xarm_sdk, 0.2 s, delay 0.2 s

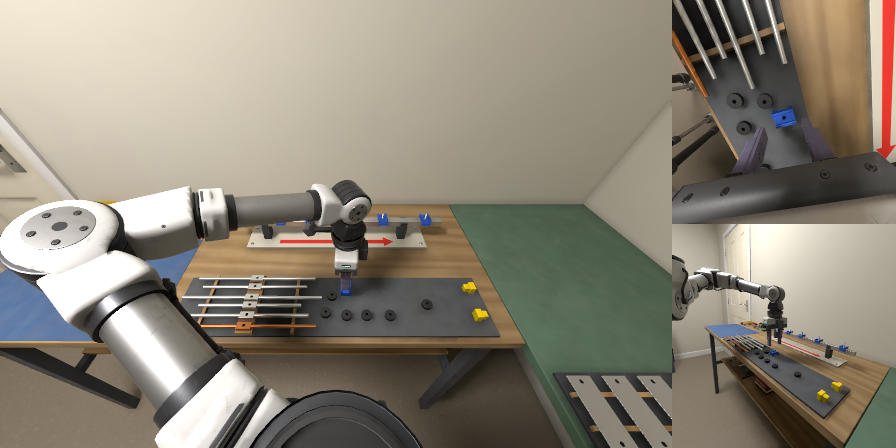R 616 -23 874, 0 0 -100, 100 -6 0, 48. Base. Head 0 42. Camera 254 0 1367, 74 0 -67, 0 -100 0
arm.set_servo_cartesian([615.5, -23.4, 874.1, 179.8, -0.1, 86.4])
arm.set_gripper_position(371)
base.move(0.0, 0.0, 0.0)
head.move(0.1, 41.9)

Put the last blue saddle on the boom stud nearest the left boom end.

arm.set_servo_cartesian([614.3, -25.1, 860.2, 179.8, 0.4, 89.6])
